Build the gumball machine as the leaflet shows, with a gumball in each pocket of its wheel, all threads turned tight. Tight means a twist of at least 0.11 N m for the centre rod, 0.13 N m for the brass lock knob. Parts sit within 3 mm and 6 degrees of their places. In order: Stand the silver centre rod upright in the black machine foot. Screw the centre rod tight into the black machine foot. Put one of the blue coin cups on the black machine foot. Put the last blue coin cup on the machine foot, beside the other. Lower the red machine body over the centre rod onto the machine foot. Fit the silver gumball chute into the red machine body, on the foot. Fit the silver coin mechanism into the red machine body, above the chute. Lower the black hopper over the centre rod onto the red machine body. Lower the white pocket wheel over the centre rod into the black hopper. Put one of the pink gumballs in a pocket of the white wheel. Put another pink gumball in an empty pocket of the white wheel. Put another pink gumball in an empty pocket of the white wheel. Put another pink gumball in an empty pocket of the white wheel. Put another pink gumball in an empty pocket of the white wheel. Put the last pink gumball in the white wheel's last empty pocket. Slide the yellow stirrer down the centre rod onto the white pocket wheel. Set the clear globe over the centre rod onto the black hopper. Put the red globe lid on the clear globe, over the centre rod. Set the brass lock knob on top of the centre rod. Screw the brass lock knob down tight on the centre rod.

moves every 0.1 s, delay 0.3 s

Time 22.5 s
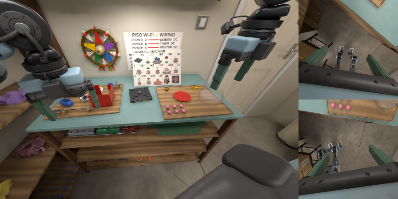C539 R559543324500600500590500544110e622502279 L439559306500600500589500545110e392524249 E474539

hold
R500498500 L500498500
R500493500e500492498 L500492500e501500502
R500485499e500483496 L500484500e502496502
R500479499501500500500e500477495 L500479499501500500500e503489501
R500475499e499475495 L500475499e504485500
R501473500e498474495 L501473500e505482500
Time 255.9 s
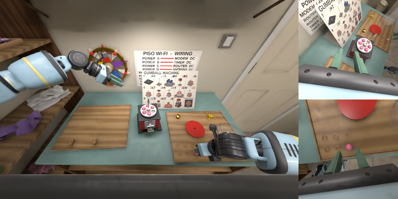C544 R563645299497597526600501510037e634568259 L456585369567570525535500406030e380546290 E500544

R500517500
R501511501
R500505500
hold
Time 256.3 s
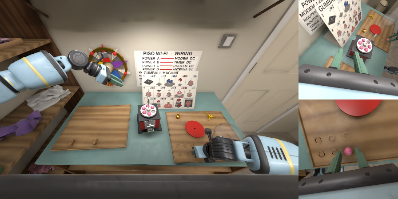C544 R563655299497597526599500510037e632573260 L456585369567570525535500406030e380546290 E500544

hold
R500500500500500500481
hold
hold
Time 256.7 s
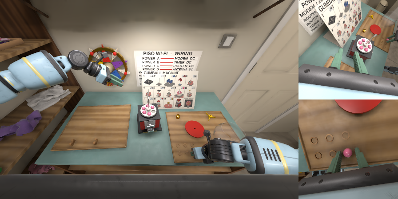C544 R563657299497597526599501510037e632573260 L456585369567570525535500406030e380546290 E500544

hold
hold
R500500500500500500495
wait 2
R500493500
R499484501500499500500
R491476508499495500500
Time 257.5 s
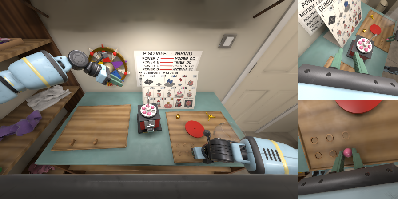C544 R563657299497597526599501510022e632573260 L456585369567570525535500406030e380546290 E500544

R482471515499490500500e494490519
R474469522499486499500
R469469526499483499500
R466468529499482500500
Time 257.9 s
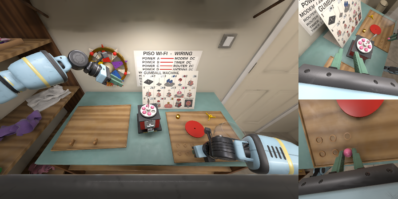C544 R561649302495597525599501515022e631570264 L456584369567570525535500406030e380546290 E500544

R466468529499482500500
R467470528499482499500
R467472528499482499500
R466477528499482500500e472488530
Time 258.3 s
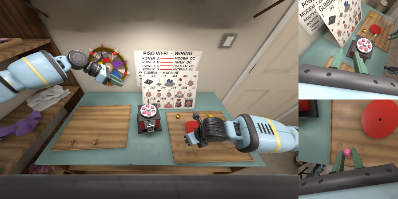C544 R547635313490597522592501540022e623566278 L456584369567570525535500406030e380546290 E500544

R465484529500481501500e471490528
R465491530501481501500e469495525
R466495530501481501500
R465494530501481501500
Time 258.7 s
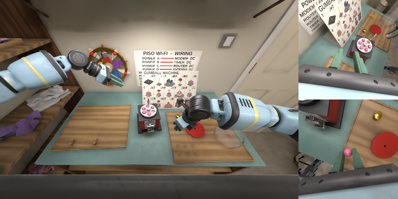C544 R532624326485597517577501563022e611562291 L456584369567570525535500406030e380546290 E500544

R465493529501482501500
R465490530502482502500
R467490528502482502500
R477499519501488501500
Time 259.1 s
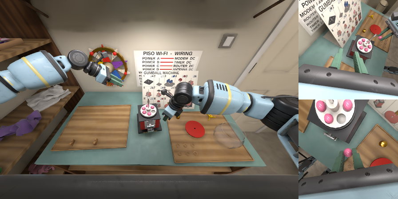C544 R517622339480597512556502583022e596561301 L456584369567570525535500406030e380546290 E500544

R488508510501494501500
R497508503
hold
hold
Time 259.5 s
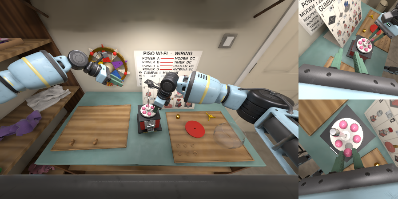C544 R505620349475597508537502593022e584562305 L456585369567570525535500406030e380546290 E500544

R500500500
hold
hold
R499503501
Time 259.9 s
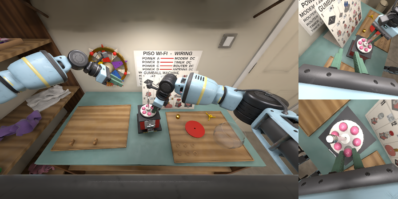C544 R504621349475596509536501593022e584562305 L456584369567570525535500406030e380546290 E500544

R499505501500499499500
R499506501
R498505501500500499510
R499503500500500500506
hold
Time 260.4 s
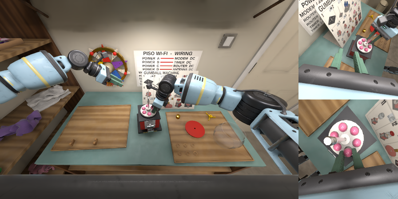C544 R504623350475597508535501594022e583563305 L456584369567570525535500406030e380546290 E500544

hold
hold
hold
R501487500e501490502
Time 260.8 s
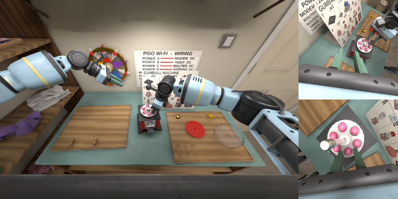C544 R504624350476597508535501594028e583563305 L456584369567570525535500406030e380546290 E500544

R503475500500501499500
R512475500500505499500
R521485500500510499503
R530497503501514498500
R535506504501517497500
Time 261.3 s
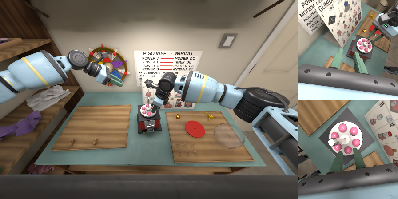C544 R505617350476597509537500593028e585559305 L456584369567570525535500406030e380546290 E500544

R537510504501519497500
R537510505502519497500e522499490
R537511505502519497500e521499489
R537510504502519498503e520501488
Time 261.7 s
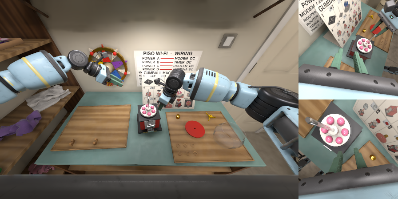C544 R518616351482597515557498582031e595558301 L456584369567570525535500406030e380546290 E500544

R537510504502518498500
R538511504503518498504
R537511504504519498500
R537509504504519499500
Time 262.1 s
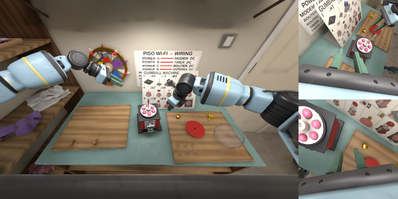C544 R535620353491597522578493563034e604559297 L456584369567570525535500406030e380546290 E500544

R537510504504518500500
R537509504505518500500
R537509504505518500500e515501487
R536510505505518500503e514500488
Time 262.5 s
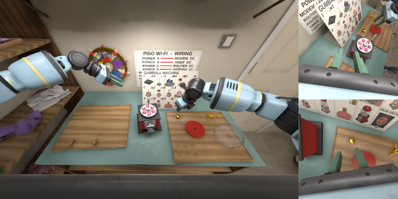C544 R553626355501596529593488535036e612561291 L456585369567570525535500406030e380546290 E500544

R537510505506518500500
R537510504507518500500
R537508504507518501500
R537509504507518502500
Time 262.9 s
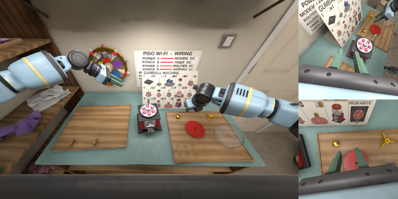C544 R570630356510593535599486507039e618562285 L456585369567570525535500406030e380546290 E500544

R537509505508517502500
R536510504508517501500
R537510504508517502500e508502488
R537509504509516502503
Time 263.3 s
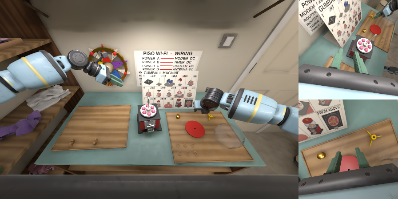C544 R584633358518590541598489482039e623564278 L456584369567570525535500406030e380546290 E500544

R536508504509516502500
R533509503508515502500
R524505503506511501500
R515503501504507501500
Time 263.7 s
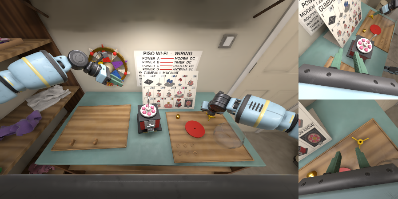C544 R600638360527584546590495457042e626566273 L456585369567570525535500406030e380546290 E500544

R507502501
hold
R500500500
hold
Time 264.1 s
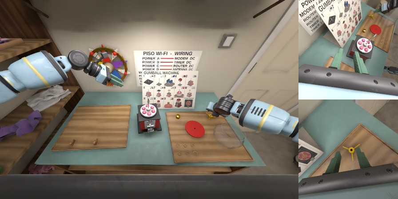C544 R610640361532581549583501444042e628568271 L456585369567570525535500406030e380546290 E500544

R500501500
R501505502500501500500
R503511503500502500500
R505519506500502500500
R507525507500503500500
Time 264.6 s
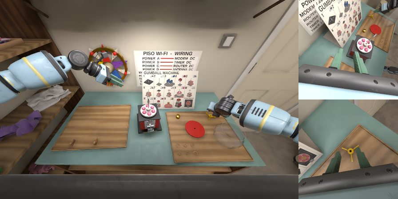C544 R610641361533581548583501444042e627568272 L456585369567570525535500406030e380546290 E500544

R505527506e490510509
R503523504500501500500e492508507
R501515502e495506504
R500510500
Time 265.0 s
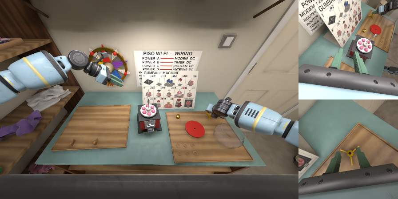C544 R612649363534581547581501441042e623572275 L456585369567570525535500406030e380546290 E500544

hold
hold
hold
R500500499500500500460
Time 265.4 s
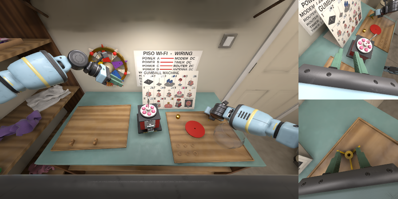C544 R613655364534581547580500441042e622574276 L456584369567570525535500406030e380546290 E500544

R500501499500500500460
R501500500500500500460
hold
hold
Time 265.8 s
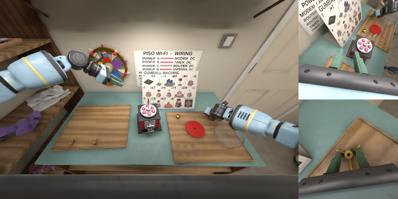C544 R613656364534581547580500441025e622574276 L456584369567570525535500406030e380546290 E500544

hold
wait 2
R500494500
R498485500
R490475499
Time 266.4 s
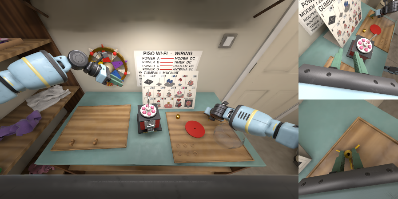C544 R613655364534581547580500441021e622574276 L456584369567570525535500406030e380546290 E500544

R481469498500499500500
R472464497500498500500
R466463496499498500500e500486506
R463463497499498500500
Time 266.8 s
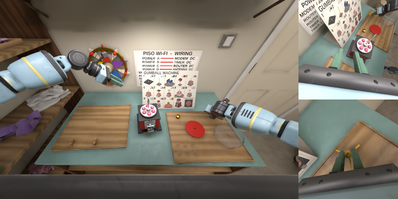C544 R609646363534581548581501441021e624571275 L456584369567570525535500406030e380546290 E500544

R463463497500497500500
R463463496500497500500
R464462496500498500500
R463463497499498500500e489488516
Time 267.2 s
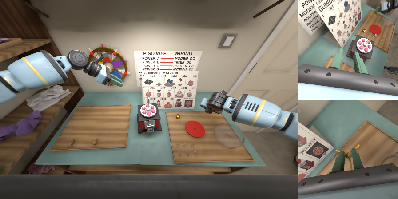C544 R591627362532581549583501445021e623566278 L456585369567570525535500406030e380546290 E500544

R463464497499498500500e487486517
R462466496500497500500e485488518
R461469496500497500500e483490519
R458477496499497500500e478494521
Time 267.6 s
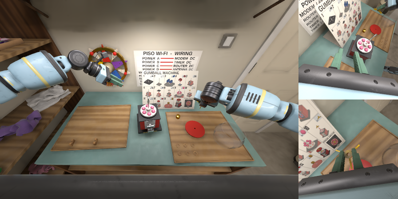C544 R577613361530582549585501447021e619561284 L456585369567570525535500406030e380546290 E500544

R455483497500497500500e474496522
R451491496500497500500e470499522
R449496495500497500500e466501522
R448494496500497500500e464499521
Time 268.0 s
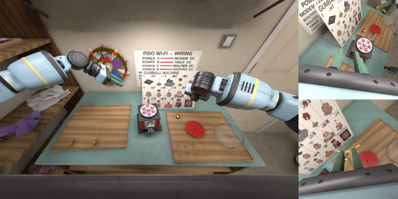C544 R556602359527582551587501451021e610557293 L456584369567570525535500406030e380545290 E500544

R449493496500497500500e462498520
R449490496500496500500e462497518
R449487496500496500500e460495516
R449486495500497500500e459493514
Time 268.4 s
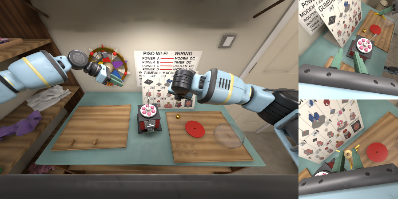C544 R536600357525582552589501455021e594557302 L456585369567570525535500406030e380546290 E500544

R450486495501497501500e458493511
R449487495501496501500e457493509
R451487496500496500500e457492506
R461495497500497500500e465496503
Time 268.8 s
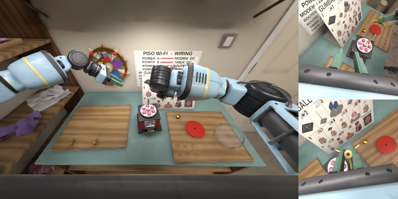C544 R513594355522582553591501459021e576555308 L456584369567570525535500406030e380546290 E500544

R473500498
R487503499
hold
hold
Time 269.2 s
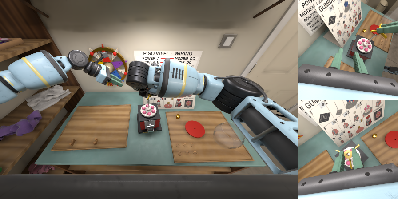C544 R496591354520582554593502463021e561553310 L456585369567570525535500406030e380546290 E500544

hold
hold
R501501501500499499500
R503502501
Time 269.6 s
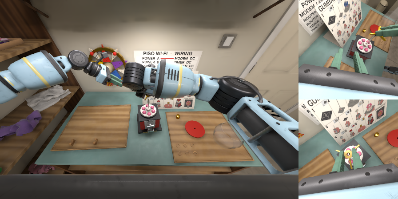C544 R495591354520582554593502463021e560553310 L456585369567570525535500406030e380546290 E500544

R503502501
R501503501
R500504500
R500505500
R500505500
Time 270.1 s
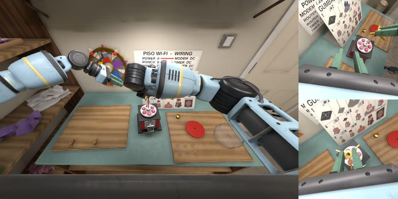C544 R496592354520582554593501464021e560553310 L456585369567570525535500406030e380546290 E500544

R500505500
hold
hold
hold
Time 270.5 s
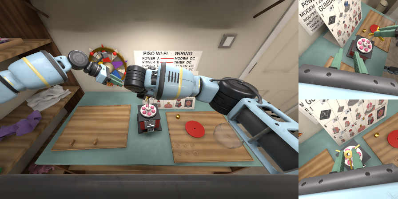C544 R496594354520582554593501464021e561555310 L456585369567570525535500406030e380546290 E500544

R500503500
R500508500
R500517500
R500523500
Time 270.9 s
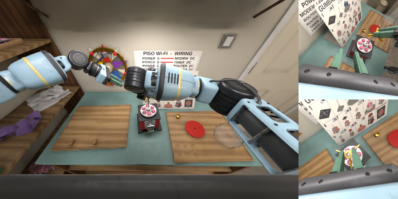C544 R496596354520582554593501464021e561555310 L456585369567570525535500406030e380546290 E500544

R500528501
R499528501e500512499
R499527500e500510499
R500523500
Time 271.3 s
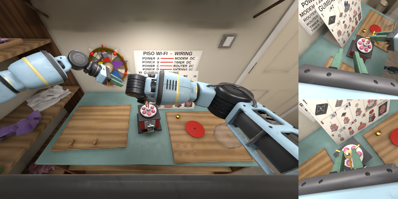C544 R496604354520582554593501464021e561560309 L456585369567570525535500406030e380546290 E500544

R500515500
R500509500
hold
hold
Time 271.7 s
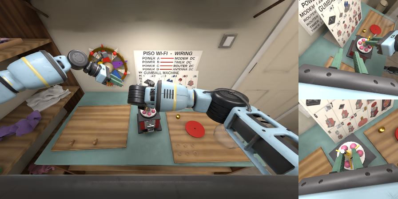C544 R496614354520581554593501464021e560564308 L456584369567570525535500406030e380545290 E500544

hold
R500503500501500500500
R500505500
R500505500500501499500
R500504500500501499500
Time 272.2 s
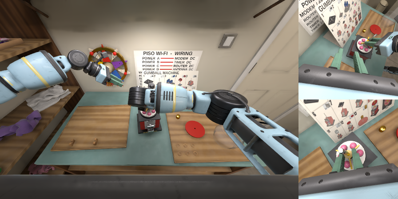C544 R496615354520581555593501464021e560565308 L456584369567570525535500406030e380546290 E500544

R499503500
hold
hold
R500501500500500500511
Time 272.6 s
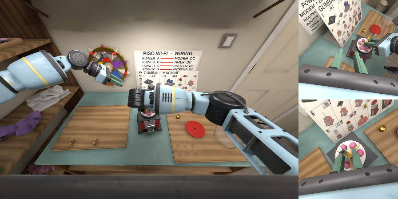C544 R496617354521581555593500463021e560566308 L456584369567570525535500406030e380546290 E500544

hold
hold
hold
hold
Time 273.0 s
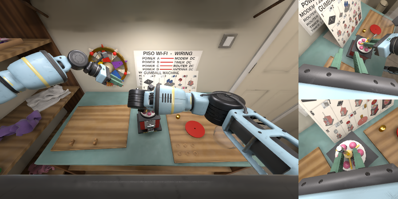C544 R496617354521581555593500463032e559566308 L456584369567570525535500406030e380546290 E500544

hold
R499486498
R498474493
R499475479499498499500
R502484465497497498500e507490501
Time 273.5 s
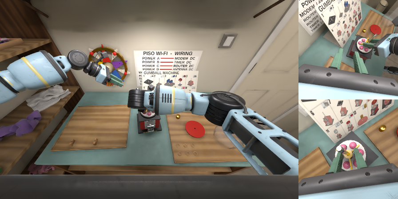C544 R496615353521581555593500463032e560565308 L456584369567570525535500406030e380546290 E500544

R510491459495495497500e513481502
R520498459493493496497e521471503
R534503467490490495500e533467500
R545503475487488494500e544475496
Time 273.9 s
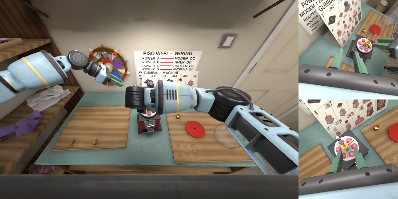C544 R497607341520582553595497468032e563559309 L456584369567570525535500406030e380546290 E500544

R550502480487487494500e550486490
R551504480486486494500e551494486
R550501481487486494500e551493482
R551502481487486495497e551495478
